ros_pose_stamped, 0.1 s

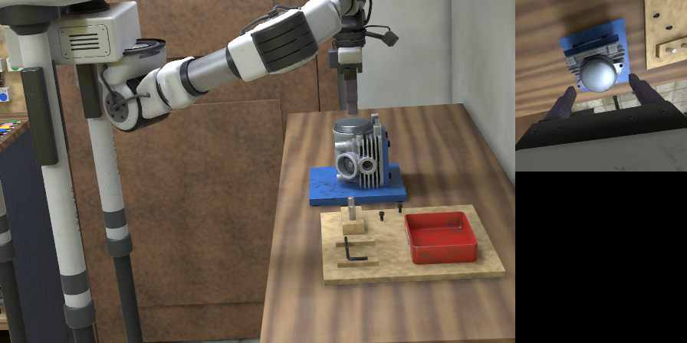R 650 184 195, 0 -1 -100, -3 -100 1, 96. Base. Camera 628 -1573 657, -10 94 -32, 99 8 -8
pose: {position: {x: 0.6504, y: 0.1838, z: 0.1954}, orientation: {x: 1.000, y: -0.015, z: -0.001, w: 0.003}}
gripper: {position: 0.0956}
base: {forward: 0.0000, left: 0.0000, turn_left: 0.000}

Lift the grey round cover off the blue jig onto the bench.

pose: {position: {x: 0.6500, y: 0.1888, z: 0.1917}, orientation: {x: 0.998, y: -0.059, z: 0.001, w: 0.003}}
